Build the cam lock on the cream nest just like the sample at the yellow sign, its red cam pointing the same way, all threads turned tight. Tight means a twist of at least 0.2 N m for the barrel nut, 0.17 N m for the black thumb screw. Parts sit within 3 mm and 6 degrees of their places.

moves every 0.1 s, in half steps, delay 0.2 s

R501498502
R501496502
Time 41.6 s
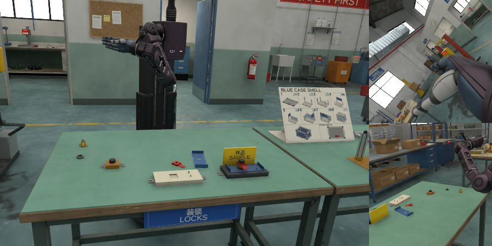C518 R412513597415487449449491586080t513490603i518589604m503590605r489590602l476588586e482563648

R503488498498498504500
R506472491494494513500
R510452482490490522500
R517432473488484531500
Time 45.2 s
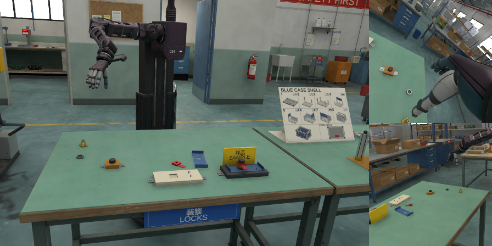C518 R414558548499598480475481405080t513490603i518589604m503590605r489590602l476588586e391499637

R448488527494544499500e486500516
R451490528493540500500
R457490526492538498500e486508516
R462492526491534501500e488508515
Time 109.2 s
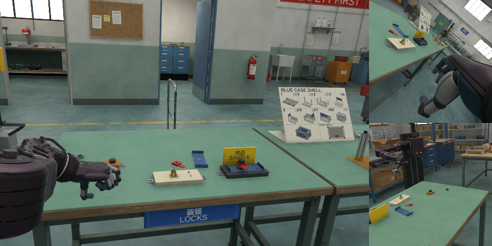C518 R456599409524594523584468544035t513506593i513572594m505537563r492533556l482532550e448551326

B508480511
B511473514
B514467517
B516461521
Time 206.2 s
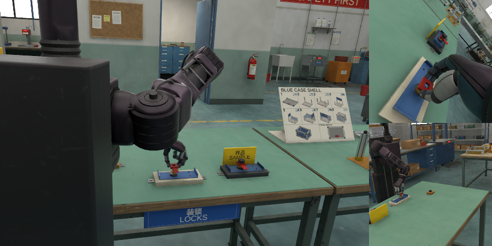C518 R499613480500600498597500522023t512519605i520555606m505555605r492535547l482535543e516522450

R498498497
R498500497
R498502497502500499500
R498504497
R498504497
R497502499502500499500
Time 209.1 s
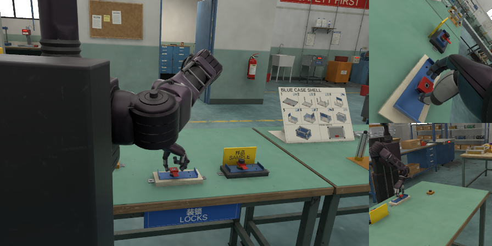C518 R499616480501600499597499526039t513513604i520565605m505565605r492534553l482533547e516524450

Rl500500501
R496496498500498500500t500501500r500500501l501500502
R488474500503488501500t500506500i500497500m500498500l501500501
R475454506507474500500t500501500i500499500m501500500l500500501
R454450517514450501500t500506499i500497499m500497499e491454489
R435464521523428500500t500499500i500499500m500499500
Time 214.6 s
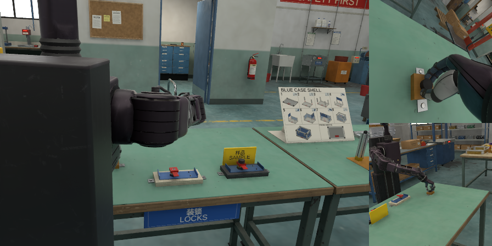C518 R438620501499600501406499535019t513522604i520554605m505555605r491534555l482533549e508556454

R496460498t502517495m499492497r500500498l501500498
R498450497r500500498
R500454496499498498500r500500498l500500498
R499470498e502478503
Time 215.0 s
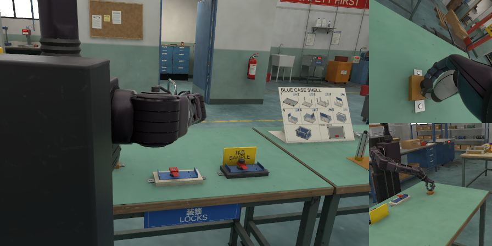C518 R438616502499600501406499535018t512523604i520553605m505554605r492534552l483533547e509552454

Rt502516495r500500498l500500498
hold
hold
R502496496503498501500m500493498r500501498l500501499
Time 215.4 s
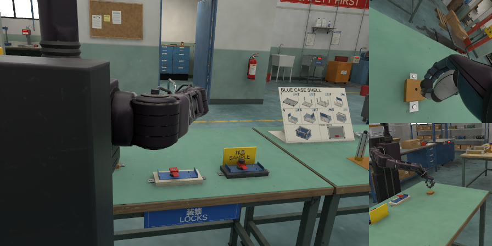C518 R438611501500600500406500535018t512523604i520553605m505554605r492534550l482533545e509549454

R525484487510490501500
R553472475517480501500
R585472459529466501500t502515495m500493497r500501499l500501499
R607480449537456499500t502514496i499492498e617496438
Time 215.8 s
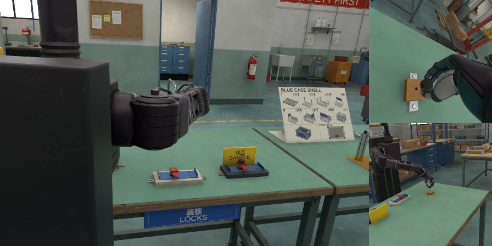C518 R441609500499600504405498531018t513523604i520553605m505554605r492535548l482534543e516548452

R620488443538452493500m500494497e617496426
R623490441531450490500t502513496i499493498r500501499e605502419
R624494443518450484500m500495498e585502424
R625496444505450478500t501512497
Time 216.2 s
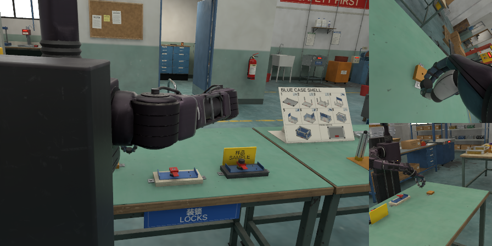C518 R462605492497596527400496503018t513523604i520553605m505554605r492536547l482535543e538547439

R625500447493450474500
R620504450485452472500t501514496
R595518460484462477500
R565530472487474482500
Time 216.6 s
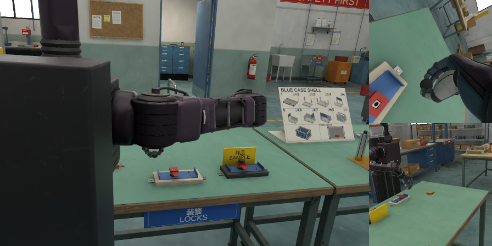C518 R486605482500595530405510470018t513523604i520553605m505554605r492536547l482535542e549547428

R531528486
R510514494497494495500
hold
hold
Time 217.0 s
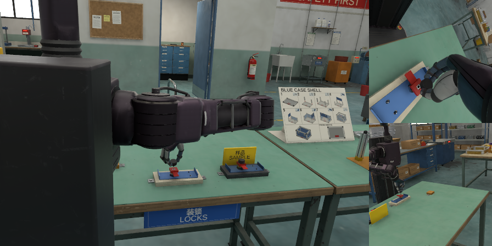C518 R498609478506597524412516455018t513523604i520553605m505554605r492536547l482535542e550548427

R497502499498500501500
R498506501e498498504
R498508501
R498506501
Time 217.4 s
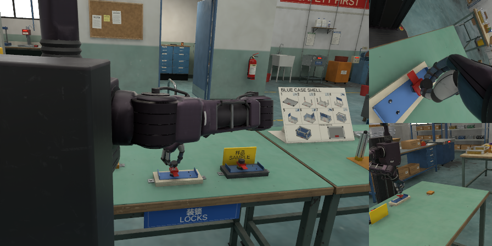C518 R498610478505597523412515454018t513523604i520553605m505554605r492536547l482535542e549548427

R498504497
R499502494
R499500494498500501500
R498500497496500500500
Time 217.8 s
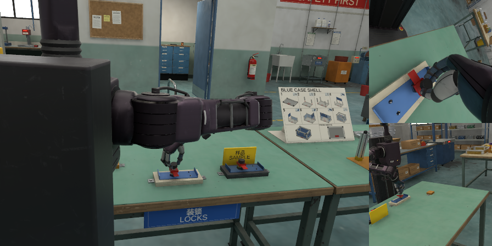C518 R498611478505597523412515454018t513523604i520553605m505554605r492536547l482535542e549548428

R498500501488500503500
R499500506480500503500
R498502508476500503500
R498504508476500503500e471500534
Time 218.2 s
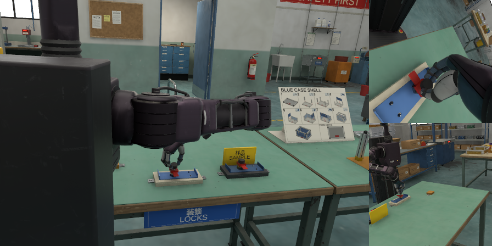C518 R498611478504599516412511453018t512523604i520553605m505554605r492536547l482535542e547549430

R500508507478500502500
R500508507482500502500
R499506503488500500500e483500518
hold
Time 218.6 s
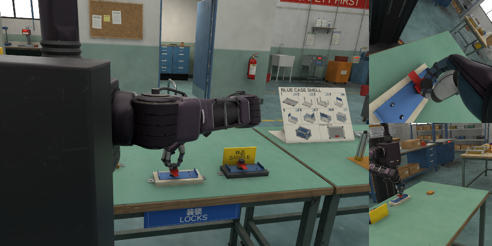C518 R498613479502600501412502452018t512523604i520553605m505554605r492536547l482535542e542549435

hold
Rt503515496i498492498
hold
R499500498503508501500t503517495i498491497m500493498
R499500498504522502500
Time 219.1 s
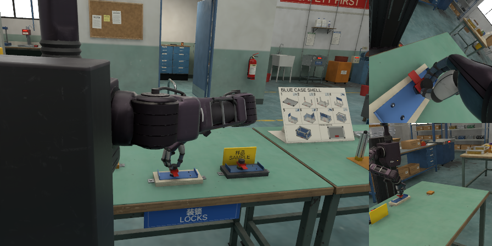C518 R498613479502600498412501452018t513523604i520553605m505554605r492536547l482535542e541549436

R499502498504552502500t503518495
R499502498504584502500t503518494
R499502498503608501500e556486431
R501502497502616499500
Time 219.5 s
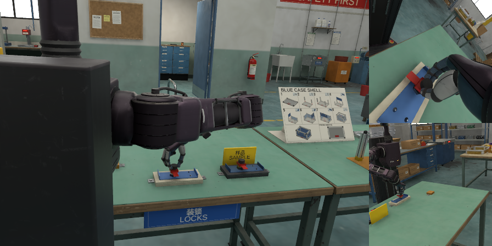C518 R498613479501600500402501481018t513523604i520553605m506554605r492536547l482535542e547549430

R499502498500608500500e535466450
R499502498501594502500
R499502498501582502500
R498502497501576502500
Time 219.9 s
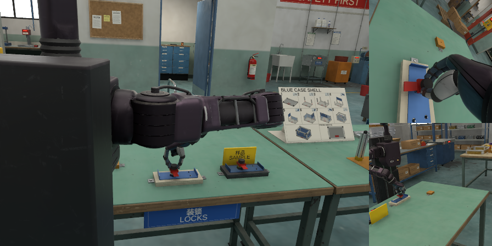C518 R498613479501600500413501549018t513524604i520554605m506555605r492536547l482535542e554543421

R496502498500578500500
R496502498500584500500
R497502499502592499500e501550494
R497502499503604501500
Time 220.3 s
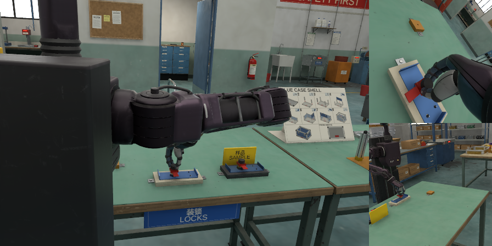C518 R498613479501600499449501586018t513524604i520554605m506555605r492536547l482535542e556543418

R498502501503614501500e473538540
R497502499502616499500e459518563
R494502499500610500500e439466589
R494502499500596500500
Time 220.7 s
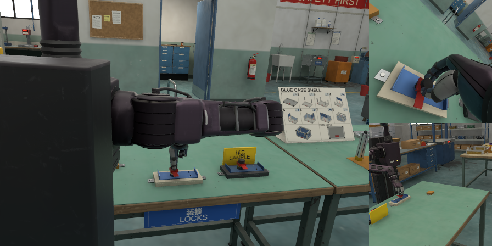C518 R498613479500600500527500596018t513524604i520554605m506555605r492536547l482535542e552550424

R497502499501584497500t503516495i498489497m499491497
R500502500500582496500e395394585
R502500499499596498500e388412573
R502500499499610498500e388436559
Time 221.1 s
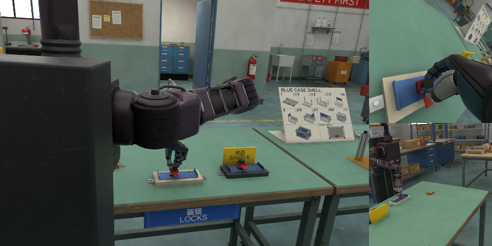C518 R498613479500600500570500571017t513524604i520554605m505555605r492536547l482535542e535534441

R502502499499618498500e400462547
R500500500499610498500e418480534
R499500498500570500500
R499500498500530500500
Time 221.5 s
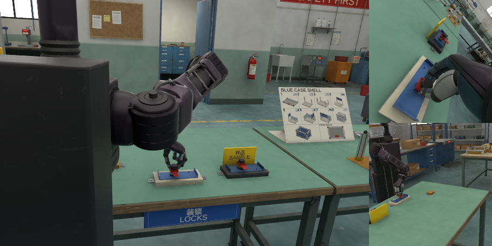C518 R498613479500600500600500506018t514523604i519553605m505554605r492536547l482535542e516525450

hold
hold
R497500499500496500500t501513496i499494498m500496498e489490502
R497498499500490500500t500504499i500498499m500499499e487482501
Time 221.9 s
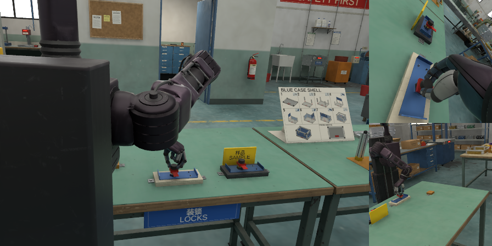C518 R498613479500600500600500493018t513523604i519553605m505553605r492536547l482535542e514525451

R499496498500476500500t500499500i500501500m500501500e486476499
R499496498500458500500t500497500i500503500m500503500
R499498498500428500500t500495500i500506500m500506500
R499498498500398500500t499494500i500508500m500508500r500499501l501498502e546488476
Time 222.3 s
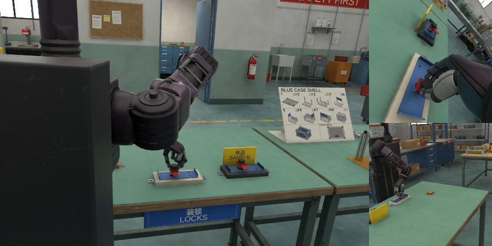C518 R498613479500600500600500507022t514521604i519555605m505555605r492536547l482535542e513521451

R498498497500382500500t499496500i500505500m500505500r500498505l500498504e572498465
R496498498500378500500t499499500r500499504e597512452
R496498498500378500500r500499506l500500505e608524439
R497500499503378501500e614530426
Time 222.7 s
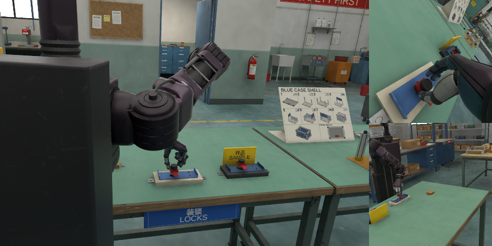C518 R498613479500600499570501572033t513516604i519562605m505562605r492534550l482533546e525520445

R499500498503378501500r500499504e608532415
R501498497501380502500l500500501
R499498498500394500500l500500501
R500498500500410500500
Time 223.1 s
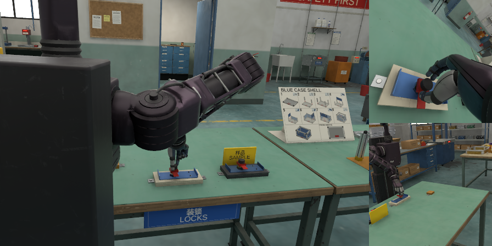C518 R498613479500600499496501600033t513517604i519562605m505562605r492534555l482533549e544525431

R500500500500422500500
R500498500501434502500
R498498501501446502500
R498498501501454502500
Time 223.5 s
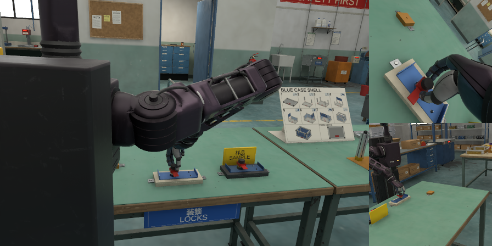C518 R498613479501600499445501583033t513517604i519562605m505562605r492533555l482533550e550527425

R499498503502458499500e507514496
R498498501502458499500
R497500499500456500500
R498502497500438500500e519584486
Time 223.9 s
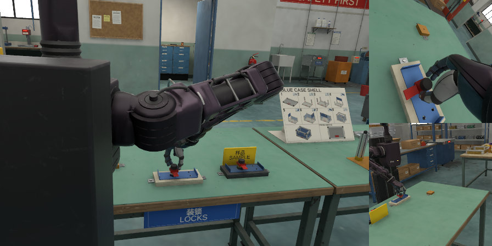C518 R499613479501600500421501561033t513517604i519562605m505562605r492533555l482533550e551530424

R499500498500416500500
R501500497500396500500
R496496500501384502500
R494498499500378500500e442524573
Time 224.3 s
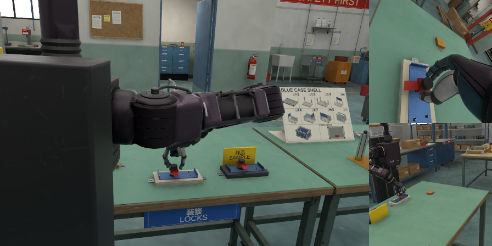C518 R499613479501600500400501509033t513517604i519562605m505562605r492533555l482533550e552543425

R496498500500376500500
R497498499499384498500e421486579
R496500498499394498500
R497498499501406497500
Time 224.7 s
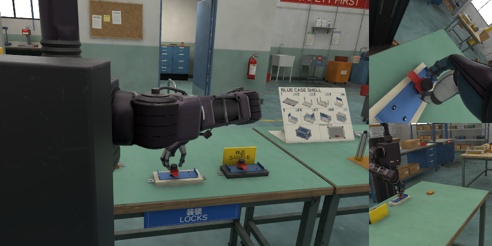C518 R498613479499600500418499442033t513517604i519562605m505562605r492533555l482533550e539546438

R500498500501434497500e410424555
R504494502
R504496500501492497500
hold
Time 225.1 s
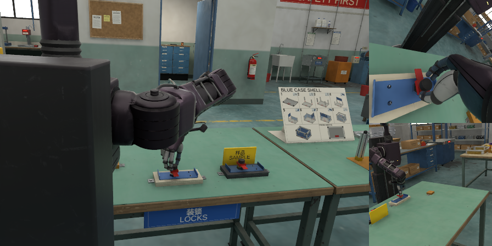C518 R498613479499600500452499412033t513517604i519562605m505562605r492533555l482533550e524534449

hold
hold
hold
R496500498
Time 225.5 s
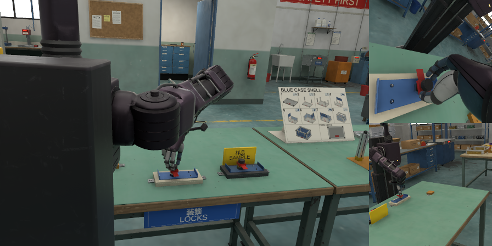C518 R499613479500600500452500412033t513517604i519562605m505562605r492533555l482533550e524534449

R496500498
hold
R497498499
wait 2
R499498498502502499500t500508500i500492500m500492500
R499498498502506499500t500503500i500498500m500499500
R499498498500508500500t501509499i500496499m500496499r500500499l500500499e511508495
